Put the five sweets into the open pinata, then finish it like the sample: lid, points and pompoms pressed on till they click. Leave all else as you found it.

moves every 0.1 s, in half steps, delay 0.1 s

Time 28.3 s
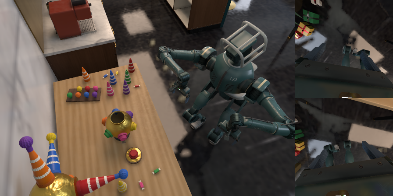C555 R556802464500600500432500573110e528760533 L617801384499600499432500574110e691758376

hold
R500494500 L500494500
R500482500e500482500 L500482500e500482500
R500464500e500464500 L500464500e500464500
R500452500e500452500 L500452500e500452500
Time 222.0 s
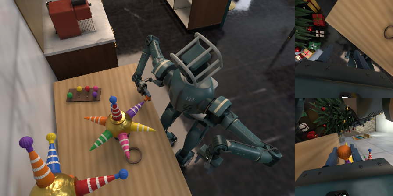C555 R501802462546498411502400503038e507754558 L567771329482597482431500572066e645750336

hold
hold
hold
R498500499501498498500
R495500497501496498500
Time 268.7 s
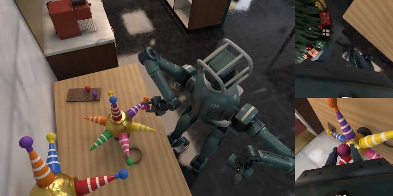C555 R496773422428561532528568432038e500700457 L599771317481597482432500573066e677750323

R575556434468522528500
R570562436468520528500
R564572439468520528500
R554576443467518527500
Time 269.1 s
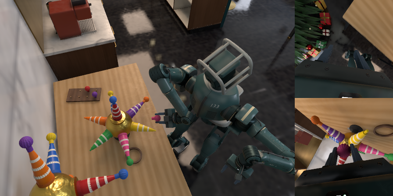C555 R512784408421552532503555416038e515703427 L599771317481597482432500573066e677750323

R543578451467516527500e560574408
R530574457470514525500e551576425
R515558469479510518500e534560450
R505538482486506513500e513542473
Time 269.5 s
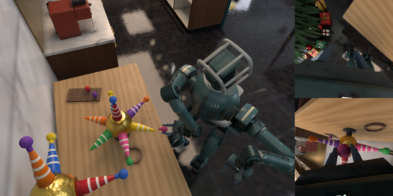C555 R522800398415543531484533407038e528717407 L599771317481597482432500573066e677750323

R499518493493502505500e497524489
hold
hold
hold
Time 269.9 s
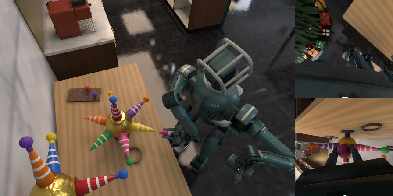C555 R522805395414541530480526406038e529723403 L599771317481597482432500573066e677750323

hold
hold
R499500502
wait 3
R495498502
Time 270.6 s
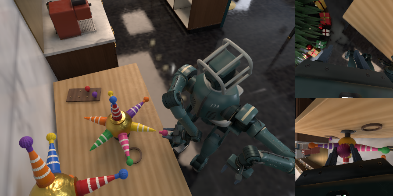C555 R522805396414541530480526406038e529723403 L599771317481597482432500573066e677750323

R491498504
R484498507
R482498508
R484498505
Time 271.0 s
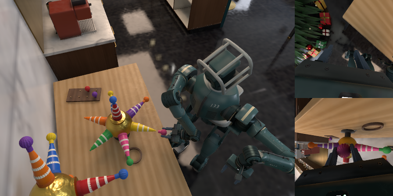C555 R520804397414541530480526406038e528722404 L599771317481597482432500573066e677750323

R489498503
hold
hold
hold
R497502501500502500500
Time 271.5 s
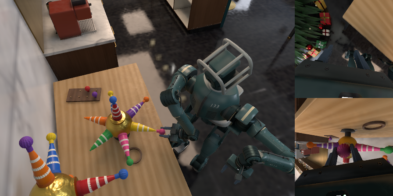C555 R518804397414541530480526406038e526721405 L599771317481597482432500573066e677750323

R495502502
R492502502
R491500504
R491500504
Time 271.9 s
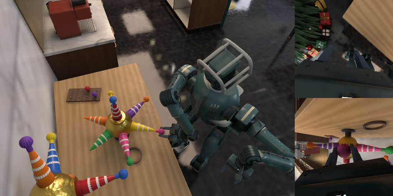C555 R517804398414541531479526406038e526721405 L599771317481597482432500573066e677750323

R492500502
hold
hold
hold
R493500501500500500506
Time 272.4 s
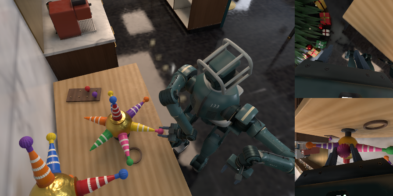C555 R515804398414541531479526406038e525721406 L599771317481597482432500573066e677750323

R485500503
R481500505
R484500505
R484500505
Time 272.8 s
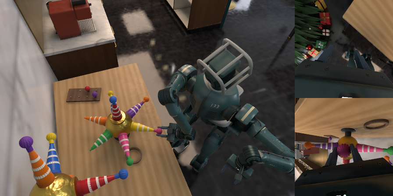C555 R513804398414541530479526406038e524721407 L599771317481597482432500573066e677750323

R481500505
hold
hold
hold
R486500504
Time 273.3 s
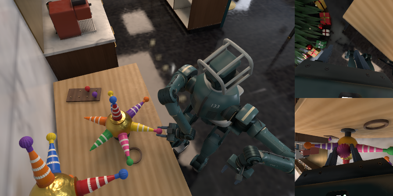C555 R513804398414542530480526406038e523720407 L599771317481597482432500573066e677750323

R492500502
R496500503
R499500502500502500500
R502500501
hold
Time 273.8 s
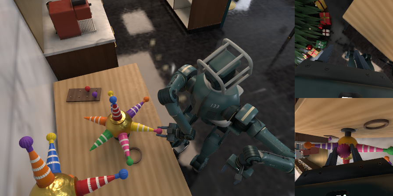C555 R513804398414542530480526406038e523720407 L599771317481597482432500573066e677750323

hold
R502500501500500500512
hold
hold
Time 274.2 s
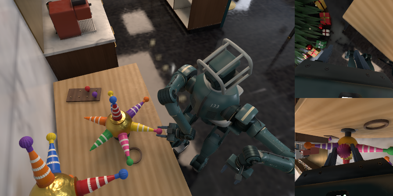C555 R513804399414542530480527406046e523720407 L599771317481597482432500573066e677750323

hold
R509496496
R524488490
R538478485
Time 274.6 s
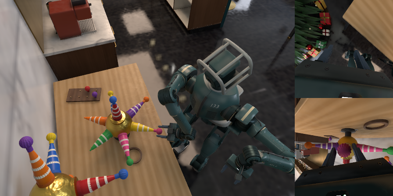C555 R514804398414542530479526406050e524720407 L599771317481597482432500573066e677750323

R545472484
R531460494
R498444512
R461430529
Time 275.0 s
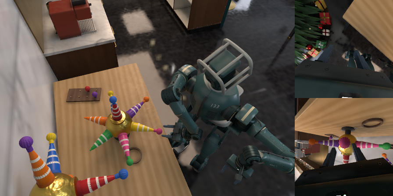C555 R521797396414542530480526406050e528718406 L599771317481597482432500573066e677750323

R437424538e467424576
R426424543e478418589
R422426546e474428596
R418432548
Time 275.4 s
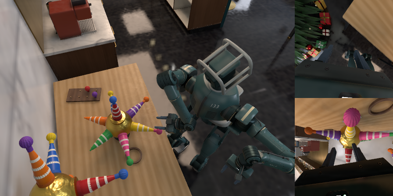C555 R510783403414542530480526406050e522703421 L599771317481597482432500573066e677750323

R414438548
R412442552
R413444554e457482614
R412450556504498500500e458492616
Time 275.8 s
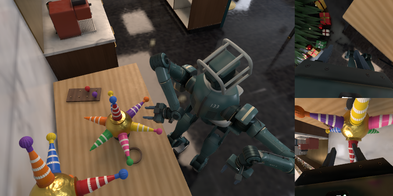C555 R491768414415542530479526406050e513694443 L599771317481597482432500573066e677750323

R411454558510494499500e469498613
R411460561523488497500e467512612
R416466561535482494500e453536613
R423476560544478490500e449556609
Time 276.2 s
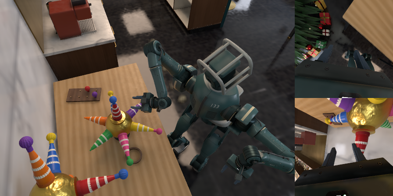C555 R472759426414541530486537408050e506693467 L599771317481597482432500573066e677750323

R434482557550476489500e458560600
R443486553550474489500e472560592
R448490553550474489500e481562588
R449498554550474489500e482576591
